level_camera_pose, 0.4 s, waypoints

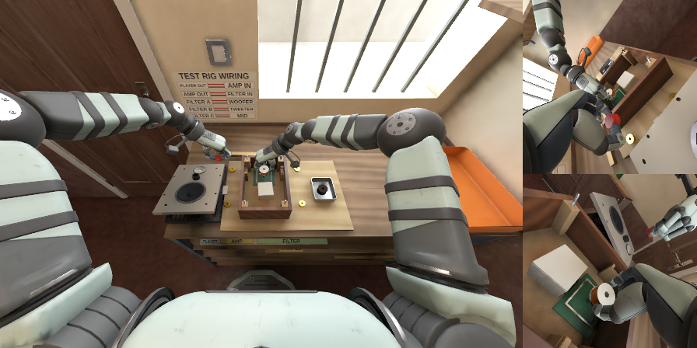R 11 556 408, -1 100 0, -100 -1 0, 20, tips 13 17 104, 12 61 105, 5 38 53, -8 36 47. L -147 473 391, -1 100 0, -100 -1 -1, 9, tips 14 -23 91, 15 -53 92, 6 -37 55, -8 -35 49. Base. Head 0 55. Camera 636, 0 82 57, 100 0 0
R503639352499600500400499500020t500500500i500500500m500500500r500500500 L463618348499600500400499499009t500500500i500500500m500500500r500500500 B500500500 E500500

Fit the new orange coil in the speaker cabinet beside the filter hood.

R503641352499600500400499500005t500515497i502486497m500499501r500500501 L463618348499600500400499499000t498498499i501506497m500500499
